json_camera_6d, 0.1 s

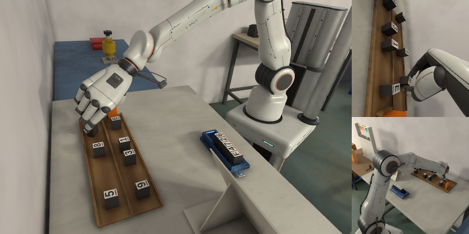R -259 23 714, -59 66 46, -22 43 -88, 13, tips 21 43 176, 22 91 178, 9 62 105, -14 57 94, -31 55 85. Base. Camera 1316, 7 -84 -54
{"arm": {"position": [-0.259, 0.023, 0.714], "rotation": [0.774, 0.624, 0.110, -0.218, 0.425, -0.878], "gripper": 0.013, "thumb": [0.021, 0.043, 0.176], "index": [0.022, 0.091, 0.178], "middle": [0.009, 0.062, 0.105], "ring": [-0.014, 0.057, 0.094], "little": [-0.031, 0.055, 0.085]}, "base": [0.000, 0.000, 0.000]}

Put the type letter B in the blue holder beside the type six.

{"arm": {"position": [-0.258, 0.019, 0.711], "rotation": [0.774, 0.623, 0.110, -0.218, 0.425, -0.878], "gripper": 0.000, "thumb": [0.023, 0.064, 0.170], "index": [0.025, 0.072, 0.171], "middle": [0.009, 0.062, 0.100], "ring": [-0.014, 0.057, 0.090], "little": [-0.030, 0.056, 0.081]}, "base": [0.000, 0.000, 0.000]}
